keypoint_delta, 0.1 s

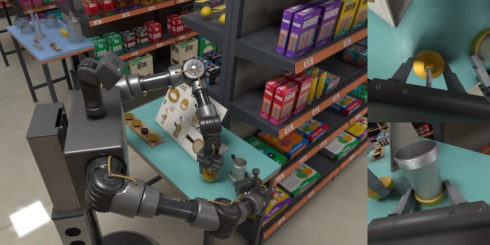R 256 1090 997, -27 34 90, 96 0 29, 67. L 120 1079 999, 0 100 0, 87 0 -49, 68. Base. Camera 1929, 0 62 79, 100 0 0

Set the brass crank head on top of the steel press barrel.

R500501500512501503487501496 L506464500498500527504500476 B500500500
